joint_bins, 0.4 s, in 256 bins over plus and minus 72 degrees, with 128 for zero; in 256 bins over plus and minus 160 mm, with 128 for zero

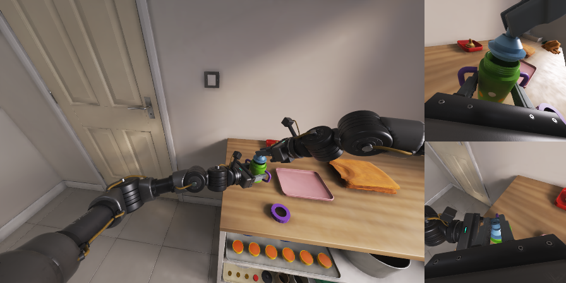R joints 108 43 -103 116 -38 -13 -64, 602 -125 181, 56 55 -62, 71 -71 1, 19. L joints 60 16 -75 98 -12 -30 -114, 603 -127 79, 56 -79 -26, -82 -57 0, 64. Torso joints 628. Base. Camera 138 11 524, 83 11 -55, 13 -99 0

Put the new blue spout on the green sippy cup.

127 128 125 128 131 126 126 30 128 128 128 128 128 128 128 116 128 128 128 128
